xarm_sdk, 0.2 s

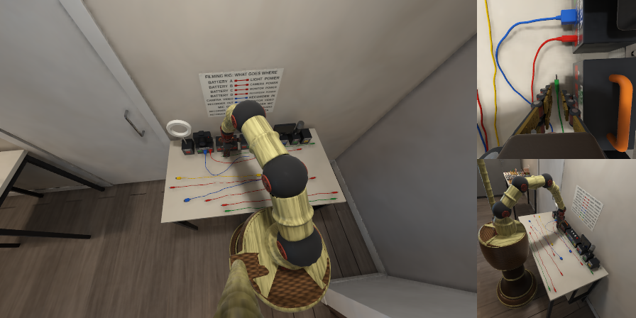R 648 208 49, 0 9 -100, 100 0 0, 20. Base. Head -6 61. Camera 45 187 1051, 48 -5 -88, -11 -99 0
arm.set_servo_cartesian([648.0, 207.8, 48.8, -180.0, -4.9, 90.0])
arm.set_gripper_position(129)
base.move(0.0, 0.0, 0.0)
head.move(-6.2, 61.0)

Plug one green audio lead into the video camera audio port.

arm.set_servo_cartesian([650.1, 207.6, 30.7, -180.0, -4.9, 90.5])
